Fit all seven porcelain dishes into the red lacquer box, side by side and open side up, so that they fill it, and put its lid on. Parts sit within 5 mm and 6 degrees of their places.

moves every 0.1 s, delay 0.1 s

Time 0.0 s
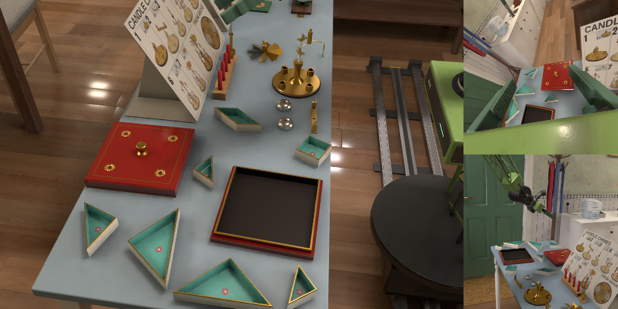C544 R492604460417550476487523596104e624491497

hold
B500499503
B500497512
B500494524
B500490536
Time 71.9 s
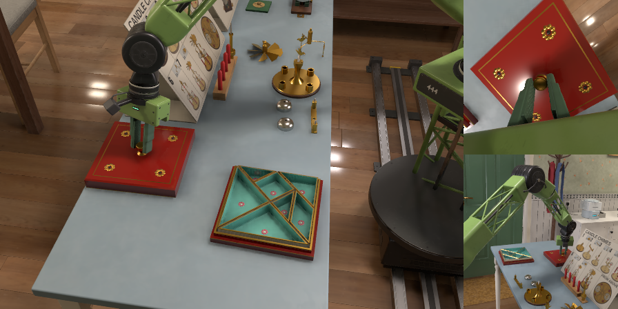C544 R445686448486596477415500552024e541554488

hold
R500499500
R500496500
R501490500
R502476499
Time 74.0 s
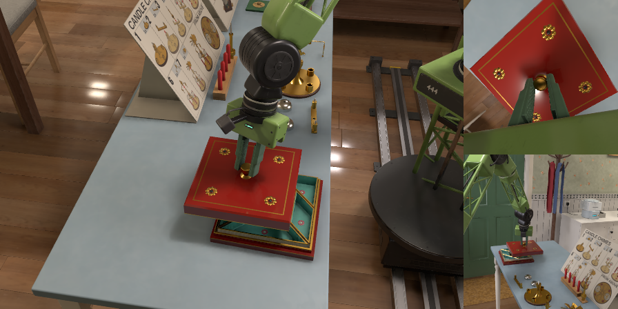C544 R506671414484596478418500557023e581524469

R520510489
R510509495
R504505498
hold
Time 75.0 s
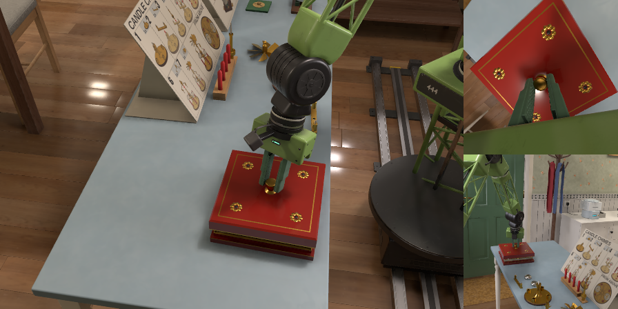C544 R516675409484596478418500558023e584523464

R501504501500501500500
R501505501
R500505500
R500505500
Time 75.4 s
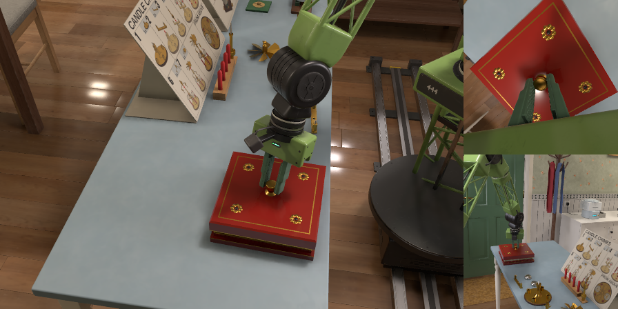C544 R516677409484596478419500558023e584524463

R500504500
R500505500
R500505500
R500505500
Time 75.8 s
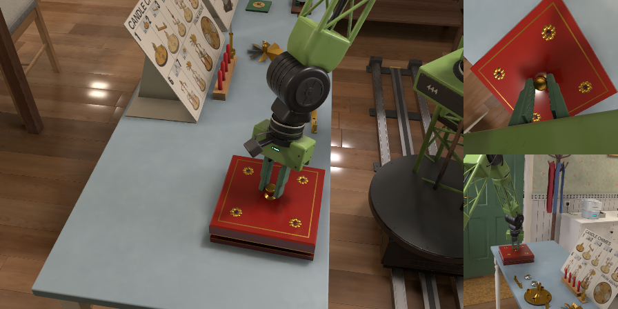C544 R516680409484596478419500558023e582526462

R500505501
R500505501
R501504500
hold
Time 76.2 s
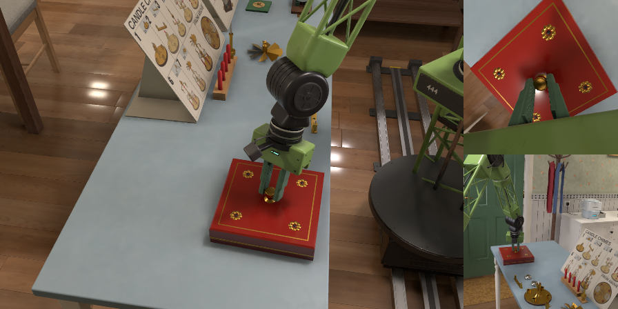C544 R516682409484596478419500558023e581527462

R500500500
hold
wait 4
R500500500500500500525
hold
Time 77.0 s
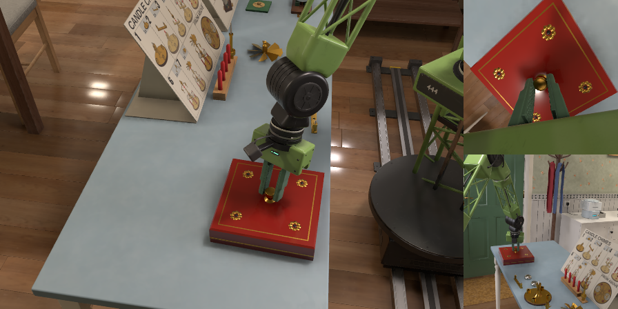C544 R516682409484596478419500558023e581527462

hold
hold
hold
R501494500
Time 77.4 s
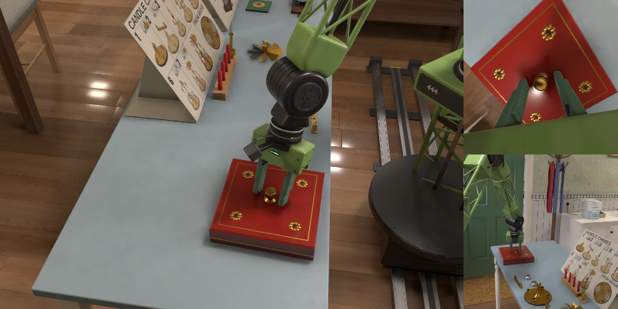C544 R516682409484596478419500558048e581527462

R501485500
R501468501
R501452501
R505443504
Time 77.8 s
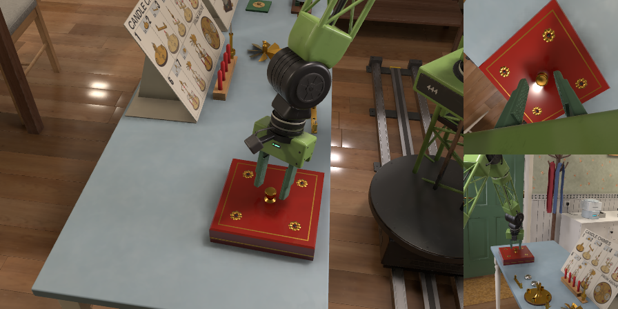C544 R516675409484596478419500558048e585523464

R509443506
R516458512
R522477516
R518492514
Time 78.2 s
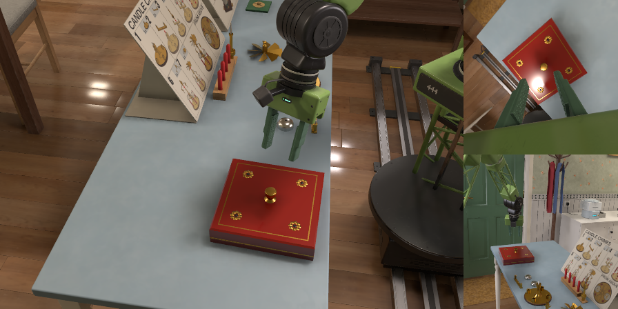C544 R521652412484596478419500558048e599511474

R510498508
R504501503
hold
hold
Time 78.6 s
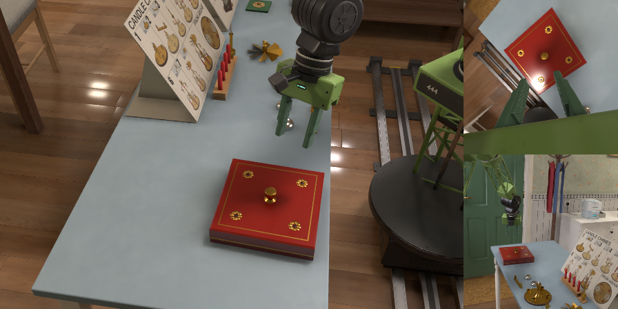C544 R526650416484596478419500558048e603508478

hold
hold
hold
hold
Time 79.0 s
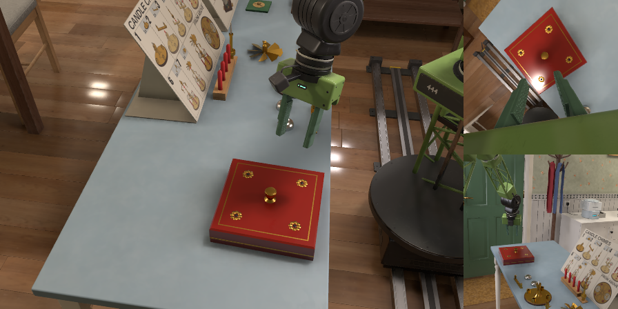C544 R526650416484596478419500558048e604508478

hold
hold
hold
hold
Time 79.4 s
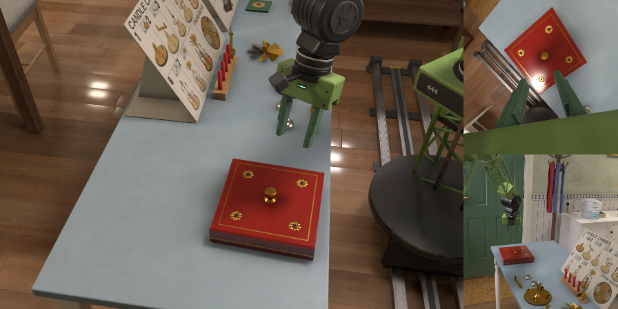C544 R526650416484596478419500558048e604508478

done
